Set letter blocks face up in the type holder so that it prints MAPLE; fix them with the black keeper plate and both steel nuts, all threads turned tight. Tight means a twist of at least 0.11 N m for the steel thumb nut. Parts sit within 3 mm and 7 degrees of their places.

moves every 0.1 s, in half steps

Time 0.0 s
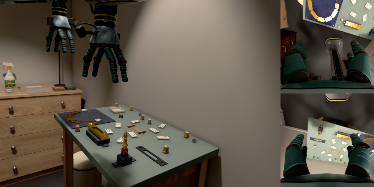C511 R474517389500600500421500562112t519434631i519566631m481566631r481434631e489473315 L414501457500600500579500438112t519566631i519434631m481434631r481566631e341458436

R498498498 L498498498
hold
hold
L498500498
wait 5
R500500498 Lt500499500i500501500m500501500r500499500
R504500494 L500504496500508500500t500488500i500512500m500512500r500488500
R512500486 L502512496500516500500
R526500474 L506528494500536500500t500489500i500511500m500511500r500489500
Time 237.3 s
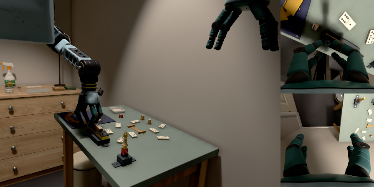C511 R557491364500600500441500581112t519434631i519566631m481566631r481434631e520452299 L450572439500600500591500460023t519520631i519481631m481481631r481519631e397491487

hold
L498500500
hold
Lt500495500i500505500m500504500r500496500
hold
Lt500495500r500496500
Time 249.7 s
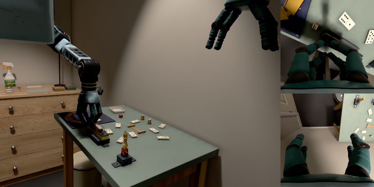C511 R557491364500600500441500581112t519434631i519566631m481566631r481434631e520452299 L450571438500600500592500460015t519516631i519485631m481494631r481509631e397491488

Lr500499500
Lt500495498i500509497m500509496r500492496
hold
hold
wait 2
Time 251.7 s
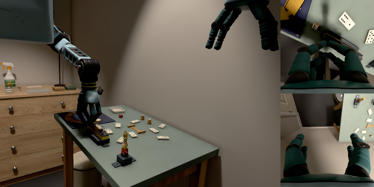C511 R556491364500600500441500581112t519434631i519566631m481566631r481434631e520452299 L450571438500600500592500460001t519509629i519491629m481496631r481506630e397491488

L488512508500584500500t500489495i500521489m500525484r500476485
L486512512498604502500t500488494i500522488m500526483r500475484
L486510514498614502500i500523487m500527482r500474483
L488510516498616502500t500487493i500524486m500528481r500473482
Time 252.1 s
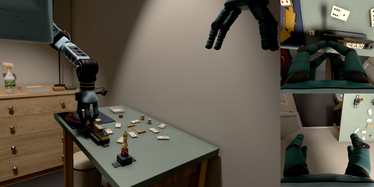C511 R556491364500600500441500581112t519434631i519566631m481566631r481434631e520452300 L448571440501600501562500422001t518508628i519491629m481496631r481506630e398487489

L492510518498618502500i500525485m500529480r500472481e512470512
L494510518498618502500t500486492i500526484m500529479r500471480
L496510520500618502500t500485492i500527483m500530478r500470479
L500510518500618502500t500484492i500528483m500531477r500469479
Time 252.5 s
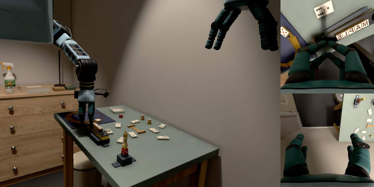C511 R556491364500600500441500581112t519434631i519566631m481566631r481434631e520452300 L447571443501600501505500400001t518509628i519491629m481496631r481506630e399483491

L502510518500618502500t500483491i500528482m500532476r500468477
L506510518500618502500i500529481m500533475r500467476
L506510514500600502500t500482490i500530480m500534474r500467475
L504510508500566502500
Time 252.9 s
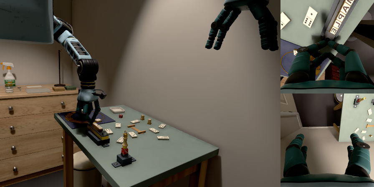C511 R556491365500600500441500581112t519434631i519566631m481566631r481434631e520452300 L448571445501600500447501415001t519509628i519491629m481496631r481506630e400478492

hold
hold
hold
hold
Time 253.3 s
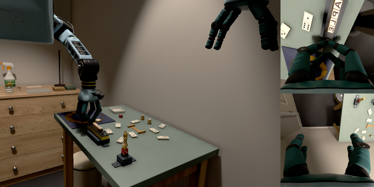C511 R556491364500600500441500581112t519434631i519566631m481566631r481434631e520452300 L448571446501600500436501423001t519509628i519491629m481497631r481506630e401477492

L500510498
L502510500500522502500
L508510504502560502500e528488498
L510510506502576502500e532484498
L508510504502562502500e530486498
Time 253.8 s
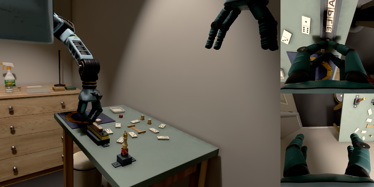C511 R556491365500600500441500581112t519434631i519566631m481566631r481434631e520452300 L449571447501600500422501438001t519509628i519491629m481497631r481506630e403476492

hold
hold
hold
hold
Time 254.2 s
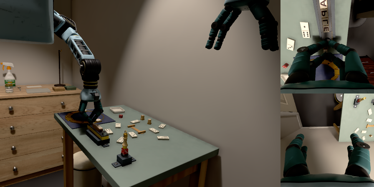C511 R556491364500600500441500581112t519434631i519566631m481566631r481434631e520452300 L450571447501600500414501450001t520509628i519492628m481497631r481506630e404474493

hold
L498508500t499483491i500527483m500530477r500470478
L498506500t499493497i500513493m500514490r500485490
L498502500t499506502i500496501m500492499r500506499
L498496500t499510503i500489503m500484501r500513501
L498488500t499512503i500487503
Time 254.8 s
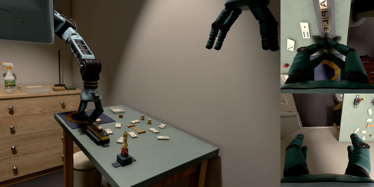C511 R557491364500600500441500581112t519434631i519566631m481566631r481434631e520453299 L450571447500600500413500450005t519511629i519490629m481491630r481510629e404474493

L496480500t499512503i500488503
L496474500t499504501i500495501
L498472498t500499500i500499500
L498478500
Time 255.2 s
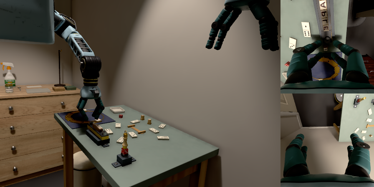C511 R557491364500600500441500581112t519434631i519566631m481566631r481434631e520452299 L450568447500600500413500451025t518521631i519480631m481481631r481519631e403473493

Li500501500r500501500
hold
hold
hold
L504488492t500512500i500488500m500488500r500512500
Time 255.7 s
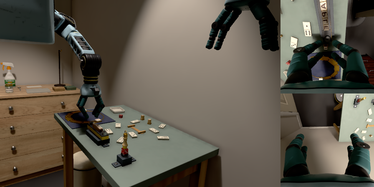C511 R557491364500600500441500581112t519434631i519566631m481566631r481434631e520452299 L450566447500600500413500451023t519520631i519480631m481481631r481519631e403472493

L510476484t500523500i500477500m500476500r500524500
L524450466t500521500
L534430452
L543420438m500494499
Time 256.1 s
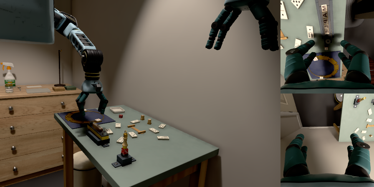C511 R557491365500600500441500581112t519434631i519566631m481566631r481434631e520452299 L453560443500600500413500451065t519541631i519460631m481459632r481541631e406470493

L543428436r500502500
L535448444
L526468458i500499500
L514484476
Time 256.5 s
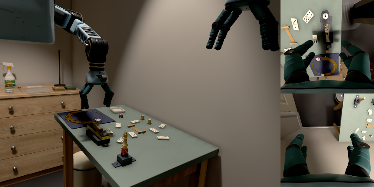C511 R557491364500600500441500581112t519434631i519566631m481566631r481434631e520452299 L459551434500600501413500451069t519543631i519458631m481457631r481543631e415468490

hold
L500498496
hold
hold
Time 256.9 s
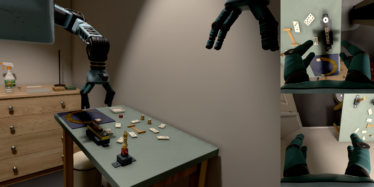C511 R557491364500600500441500581112t519434631i519566631m481566631r481434631e520452299 L460550433500600500413500451069t519543631i519457631m481457631r481543631e417468490

hold
hold
hold
hold
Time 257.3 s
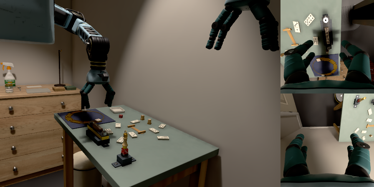C511 R557491364500600500441500581112t519434631i519566631m481566631r481434631e520452299 L460550433500600500413500451069t519543631i519457631m481457631r481543631e417468490

hold
hold
hold
hold
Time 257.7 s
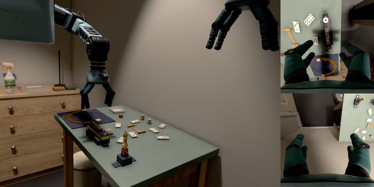C511 R557491364500600500441500581112t519434631i519566631m481566631r481434631e520452299 L460550433500600500413500451069t519543631i519457631m481457631r481543631e417468490

done
